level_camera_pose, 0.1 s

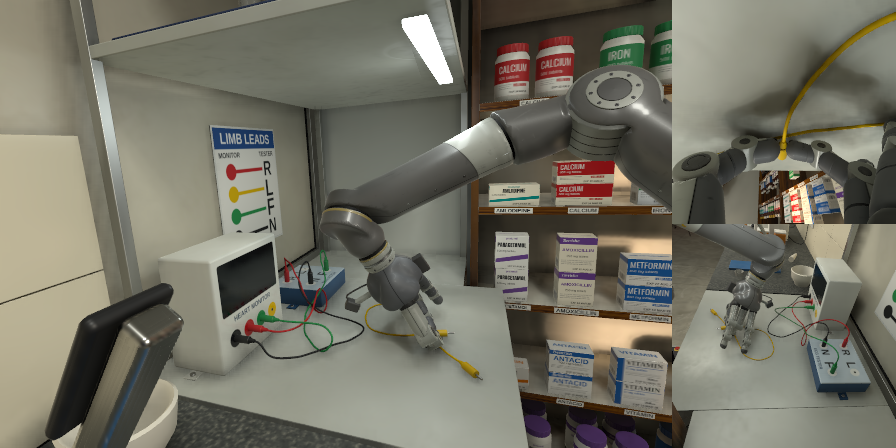R 161 342 626, 53 85 6, 7 -12 99, 6, tips 0 -17 157, 30 118 163, 0 13 159, -30 104 172. Base. Camera 352, -1 19 98, 100 6 0
R540586406553585506507488599006t500500500i500500500m500500500r500500500 B500500500

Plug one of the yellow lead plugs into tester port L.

R540586406553584504507490599000t500508496i500492506m500487493r500492504
